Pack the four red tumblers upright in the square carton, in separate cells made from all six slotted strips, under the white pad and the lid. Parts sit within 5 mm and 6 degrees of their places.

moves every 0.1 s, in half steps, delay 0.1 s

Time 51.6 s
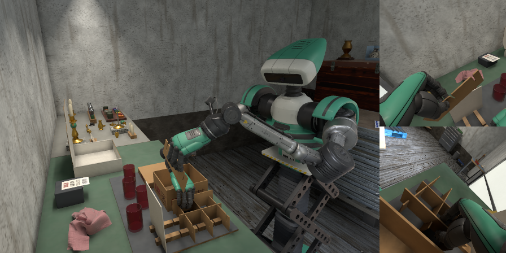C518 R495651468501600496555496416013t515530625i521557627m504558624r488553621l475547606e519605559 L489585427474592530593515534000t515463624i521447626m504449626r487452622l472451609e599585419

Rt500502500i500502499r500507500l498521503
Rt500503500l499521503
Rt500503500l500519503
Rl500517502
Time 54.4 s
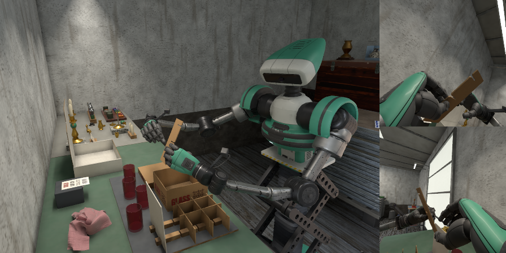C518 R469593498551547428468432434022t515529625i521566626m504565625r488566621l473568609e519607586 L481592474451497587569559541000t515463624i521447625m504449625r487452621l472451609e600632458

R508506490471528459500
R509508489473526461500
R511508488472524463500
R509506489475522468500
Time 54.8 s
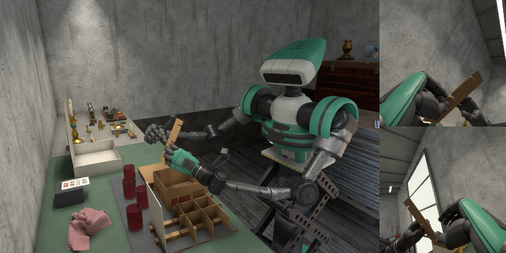C518 R470593496544515411437434458022t515529625i521566626m504565625r488566621l473568609e529621592 L481592474451497587569560541000t515463624i521447625m504449625r487452621l472451609e599632458

R507506493483516475500
R505504497491508487500
hold
hold
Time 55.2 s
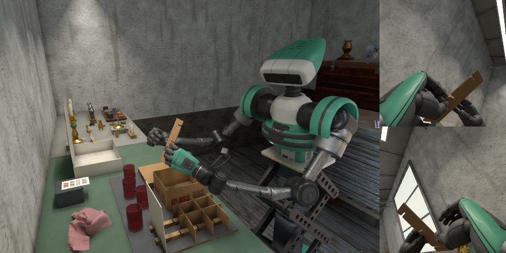C518 R471593494536499407425441472022t515529625i521566626m504565625r488566621l473568609e537629592 L481592474451497587569560541000t515463624i521447625m504449625r487452621l472451609e599632458

hold
hold
R506502491500500497500
R515506482501498494500
R519508475500496493500
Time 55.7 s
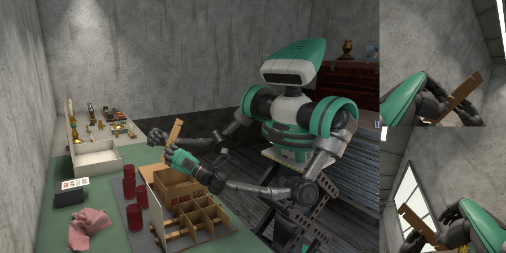C518 R471593494536499407424441472022t515529625i521566626m504565625r488566621l473568609e538629591 L481592474451497587569559541000t515463624i521447625m504449625r487452621l472451609e599632458

R518506470501498494500
R515502473
R511500480
R505500489
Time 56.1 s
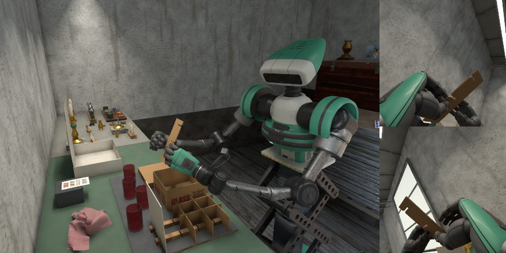C518 R475594488537498407422444470022t515529625i521566626m504565625r488566621l473568609e538630590 L481592474451497587569559541000t515463624i521447625m504449625r487452621l472451609e599632458

hold
hold
Rt500505500i500495500m500497500r500498500l500497500
Rt500507500i500493500m500495500r500496500l500495500
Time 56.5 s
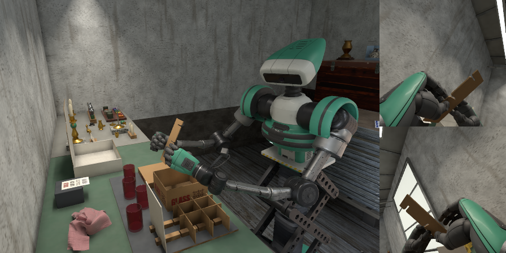C518 R475594486537498407422444470022t515529625i521566626m504565625r488566621l473568609e538630589 L481592474451497587569559541000t515463624i521447625m504449625r487452621l472451609e599632458

Ri500493500m500495500r500496500
Rt500506500i500493499m500495500r500496500l500495500
Rt500505500i500493499m500495500r500496500l500495500 Li500503499
Rt500505500i500494500m500495500r500496500l500495500 Lm500500501
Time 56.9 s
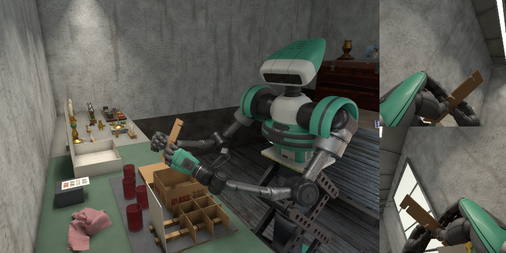C518 R475594486537498407422444470007t515536625i521557626m504559625r488561621l472561609e538630589 L481592474451497587569559541000t515463624i521447625m504449625r487452621l472451609e599632458

Rt500506500i500495500m500495500r500496500l500495500
Rt500501500i500500499m500495500r500496500l500495500 Lt500495499m500501500
Rt500505499i500496499m500500499r500494500l500493500
Rt501509497i500494498m500500499r500492500l500494500
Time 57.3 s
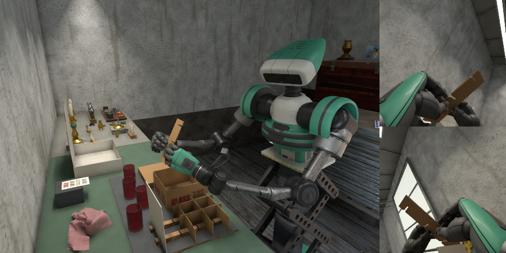C518 R475594487537498407422444470000t515539626i521554626m504554626r488556621l472556609e538630589 L481592474451497587569559541000t515463624i521447626m504449626r487452621l472451609e599632458

Rt501513495i500491497m500499498r500493500
Rt501514495i499490496
Rr501498499
Ri499491497r501497499
